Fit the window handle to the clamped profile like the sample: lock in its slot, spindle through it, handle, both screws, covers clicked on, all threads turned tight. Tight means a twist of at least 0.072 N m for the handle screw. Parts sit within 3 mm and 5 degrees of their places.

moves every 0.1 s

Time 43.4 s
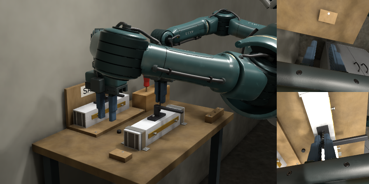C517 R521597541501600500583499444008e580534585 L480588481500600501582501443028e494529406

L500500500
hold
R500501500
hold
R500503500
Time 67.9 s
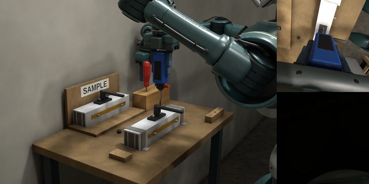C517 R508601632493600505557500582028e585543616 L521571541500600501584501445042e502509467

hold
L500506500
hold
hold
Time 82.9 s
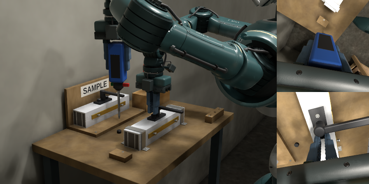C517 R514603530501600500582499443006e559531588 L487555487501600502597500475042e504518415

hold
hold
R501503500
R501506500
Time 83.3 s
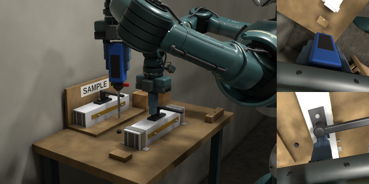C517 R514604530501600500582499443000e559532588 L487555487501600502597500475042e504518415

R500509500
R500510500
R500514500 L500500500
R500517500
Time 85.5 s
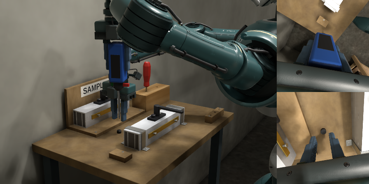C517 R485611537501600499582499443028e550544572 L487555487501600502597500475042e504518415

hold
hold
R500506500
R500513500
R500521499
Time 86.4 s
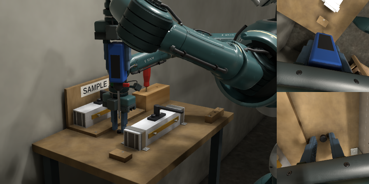C517 R485622537501600499582499443028e550550570 L487555487501600502597500475042e504518415

R500502500
hold
hold
R501500500500499500472
hold
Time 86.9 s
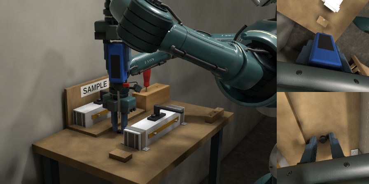C517 R485623537501600499583499444023e550551570 L487555487501600502597500475042e504518415

hold
hold
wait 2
R500498500
R500491500
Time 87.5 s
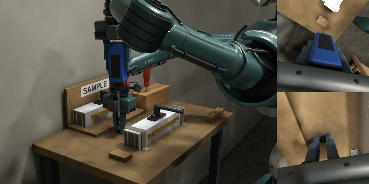C517 R485623537500600499583499444015e550550571 L487555487501600502597500475042e504518415

R502482501
R511468505
R522456509500501500500
R536451513e520460539
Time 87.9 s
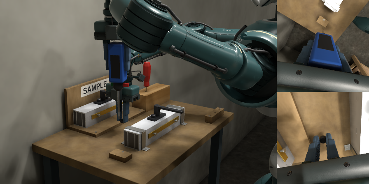C517 R489611538500600500583500444015e552542578 L487555487501600502597500475042e504518415

R546453514
R552456511
R551460504
R545474499
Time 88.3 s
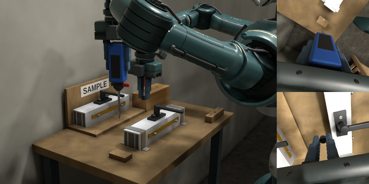C517 R509592543499600500582501443015e564527593 L487555487501600502597500475042e504518415

R537492496
R526517497
R516535498499500499500
R508536499
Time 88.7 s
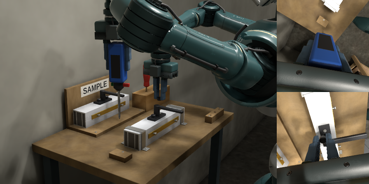C517 R521596542500600500582500443015e568528598 L487555487501600502597500475042e504518415

R503526499
R501513499
hold
hold
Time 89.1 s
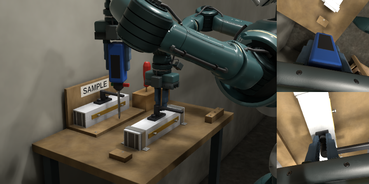C517 R521603541500600499582499443015e567531599 L487555487501600502597500475042e504518415

hold
R498501498
R497502497
R497503497
R499503499
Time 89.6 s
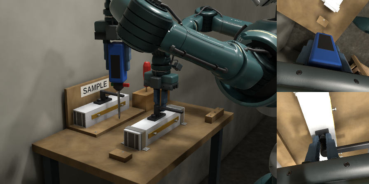C517 R520604540500600499582499443015e566532598 L487555487501600502597500475042e504518415

R501504500
R501504501
R501504501
R500504501
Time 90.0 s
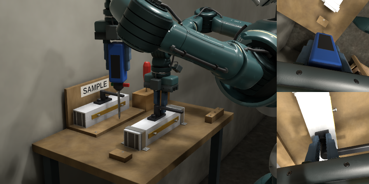C517 R521606541500600499582499443015e566533598 L487555487501600502597500475042e504518415

R500503500
hold
hold
R500500500
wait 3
R500500500500500500510
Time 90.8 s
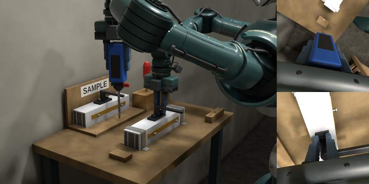C517 R521606541500600499582499443015e566533598 L487555487501600502597500475042e504518415

R500500500500500500507
hold
hold
R500498500
R500493500
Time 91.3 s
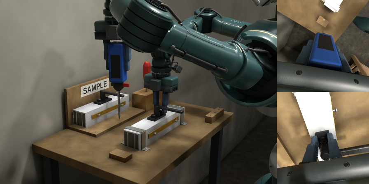C517 R521606541500600499582499443022e566533598 L487555487501600502597500475042e504518415

R501489500501500500500
hold
hold
hold
R500500501500500500478
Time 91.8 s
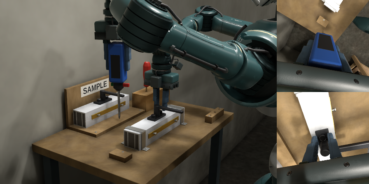C517 R521603541500600500582500443022e566531598 L487555487501600502597500475042e504518415

R500500500
hold
R500501500
hold
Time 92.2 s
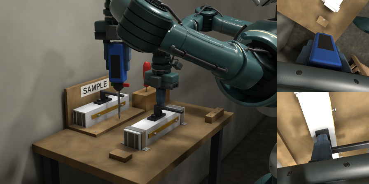C517 R521603541500600500582500443000e566531598 L487555487501600502597500475042e504518415

hold
R500501500
R500504500
R500507500
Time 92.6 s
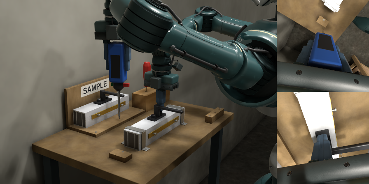C517 R521604541500600500582500443000e566532598 L487555487501600502597500475042e504518415

R500509500
R500512500
R500516500
R500517500
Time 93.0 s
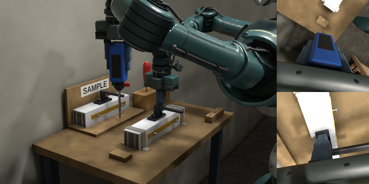C517 R521605541499600500582501443000e566532598 L488554487500600502597500475042e504518415

hold
hold
R500509500
R501497500
R502476502500499499500
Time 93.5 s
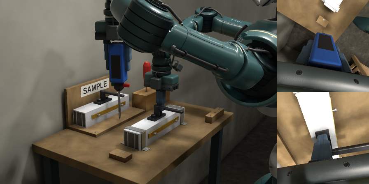C517 R521604541500600500582500443000e566532598 L487555487501600502597500475042e504518415

R506454506500498500528
R516451515500494500500
R526463524500490500500
R537477535500486500500
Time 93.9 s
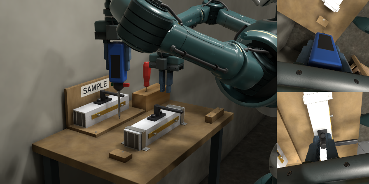C517 R527587546500600500587500450018e574524604 L487555487501600502597500475042e504518415

R544487542500484500500e551497536
R545495542500484499500e553503534
R539502537500486499500e548508527
R526510525500490499500e533510518
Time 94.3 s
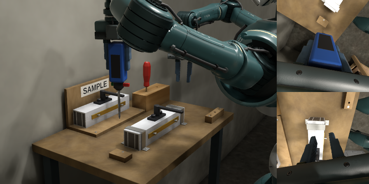C517 R544584563500600500595500470028e595525618 L488555487501600502597500475042e504518415

R513514513500495499500
R505511504
hold
R500501500500500500500
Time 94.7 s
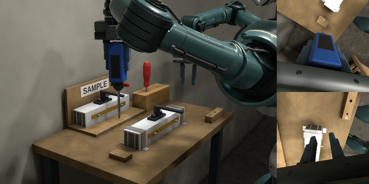C517 R548588566501600500597499475028e599528620 L487555487501600502597500475042e504518415

hold
B500500499
B500500493
B500500481
B500500467
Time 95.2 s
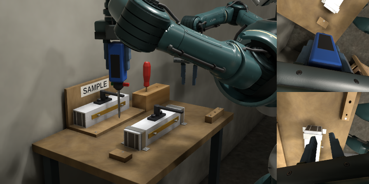C517 R549588568501600500596499473028e602528620 L487555490501600502596500473042e502518417

B500500454
B500500443
B501500434
B501500427
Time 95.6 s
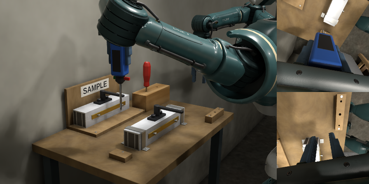C517 R561588576500600500591499458028e622528619 L488555509501600501591500458042e492518434

B501500423
B500500422
B500499423
B500499428
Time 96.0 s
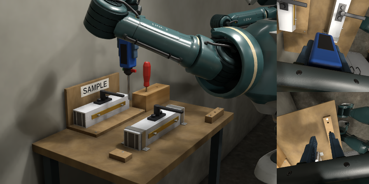C517 R581588584500600500579499439028e649528613 L494555535501600501579500439042e481518462

B500500435
B500500444
B501500455
B501500468
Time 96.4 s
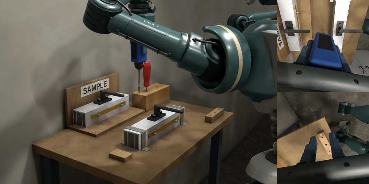C517 R596588587500600500568500426028e669528604 L503555553501600501568500426042e478518483

B500500482
hold
hold
hold
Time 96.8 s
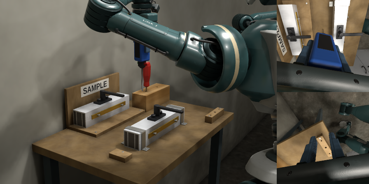C517 R599588587500600499565500424028e672528602 L505555556501600501565500424042e478518487

hold
hold
L503499507500499500500
L507500516500498500500
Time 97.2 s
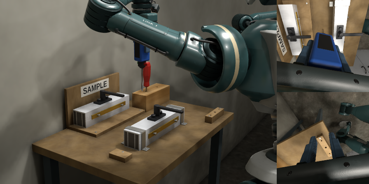C517 R599588587500600500565499424028e672528602 L505555557501600501566500425042e478517488

L514501532500496500500
L519501545500495501500
L522501556500494501500
L522501561501493501500
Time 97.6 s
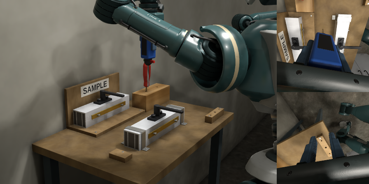C517 R599588587500600500565499424028e672528602 L512555574501600500571500429042e484513505

L520502564501493500500e533493556
L517502565501493500500e538497556
L513502564501493501500e542503554
L510503562501493501500e545510552
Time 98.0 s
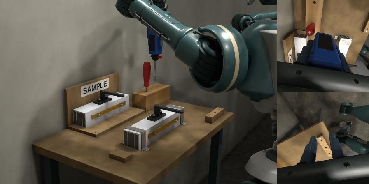C517 R599588587500600500565499424028e672528602 L520557601501600501577500437042e499512528

L507509556501494501500e546516548
L505517550501494501500e547522544
L503521535e535522531
L501519518501498500500e516515515
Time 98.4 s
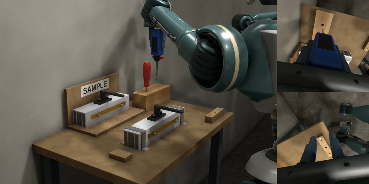C517 R599588587500600499565499424028e672528602 L522563621500600501582500443042e517520546

L499512505
hold
hold
hold
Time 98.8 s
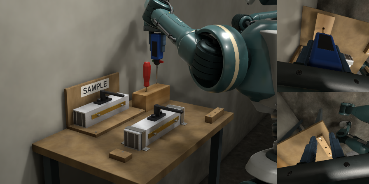C517 R599588587500600499565499424028e672528602 L522567622501600502582500443042e517522547

hold
L501500499
L502501499
L502503499
L501504499
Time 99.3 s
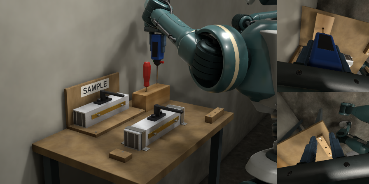C517 R599588587500600499565499424028e672528602 L523567622501600502582500443042e517522547

L500505500
L500505500
L500505500
L500503500
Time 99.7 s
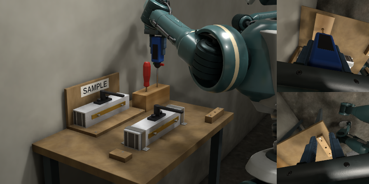C517 R599588587500600499565499424028e672528602 L523570622501600501582500443042e516523547

hold
hold
L500506499
L500515499
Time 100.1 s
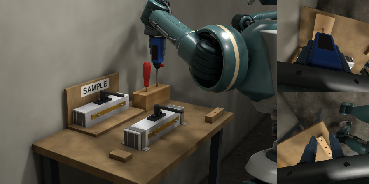C517 R599588587500600499565499424028e672528602 L523571622501600502582500443042e515524546

L500525500
L500529500
L500527500
L500520499500500500500
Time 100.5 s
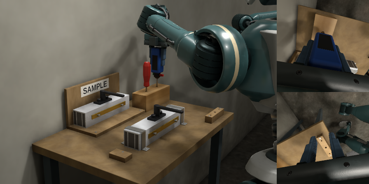C517 R599588587500600499565499424028e672528602 L523583622501600501582500443042e512528546

L501510500
L500503500
hold
hold
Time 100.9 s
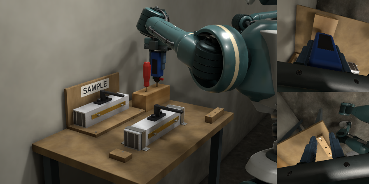C517 R599588587500600499565499424028e672528602 L523586622500600501582500443042e512530547

L500499500500500500518
hold
hold
hold
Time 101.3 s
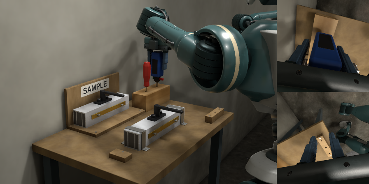C517 R599588587500600500565499424028e672528602 L523585622500600501582500443060e512530547

hold
hold
L501497500
L501490500
L500479500
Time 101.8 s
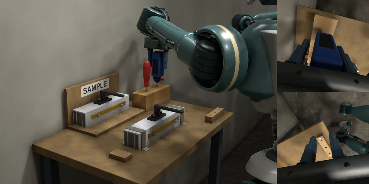C517 R599588587500600499565499424028e672528602 L523584622500600501582500443060e513529547

L500468500
L501457500
L502449499
L505449496500500500510
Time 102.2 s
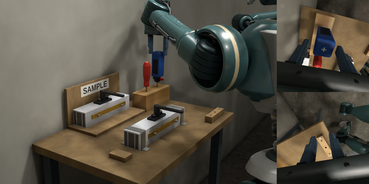C517 R599588587500600499565499424028e672528602 L523570622500600501582500443060e517522547

L510457493
L517472489
L524488484
L529501479e485485485
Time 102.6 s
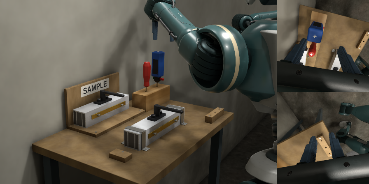C517 R599588587500600499565499424028e672528602 L530554617500600501582501443070e517515544

L533508476
L529512479
L518515488
L507512496
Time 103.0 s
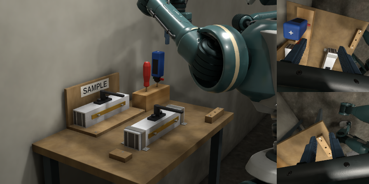C517 R599588587500600499565499424028e672528602 L541559609500600501582501443070e512512539

L501507499
hold
hold
hold
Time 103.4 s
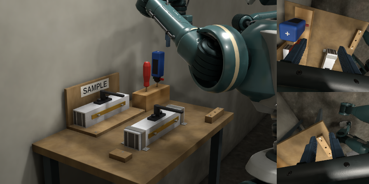C517 R599588587500600500565499424028e672528602 L541560609500600501582500443070e512513539

hold
hold
hold
hold
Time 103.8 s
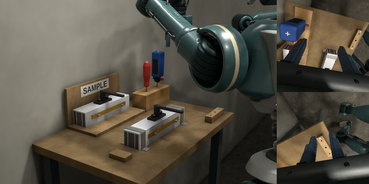C517 R599588587500600500565499424028e672528602 L541560609500600501582500443070e512513539

hold
hold
hold
hold
